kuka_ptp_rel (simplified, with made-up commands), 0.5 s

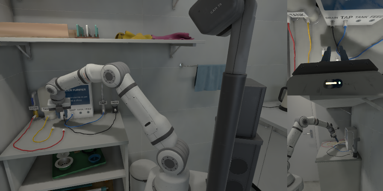R joints 10 34 75 -23 55 59, 720 -189 76, 23 -36 -90, -85 -53 0, 28. Torso joints 266. Base. Camera 45 600 488, 22 -93 -29, -97 -23 1

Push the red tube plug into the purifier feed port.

PTP_REL {A1 -4.34, A2 -6.34, A3 11.96, A4 -2.46, A5 -4.84, A6 4.62}
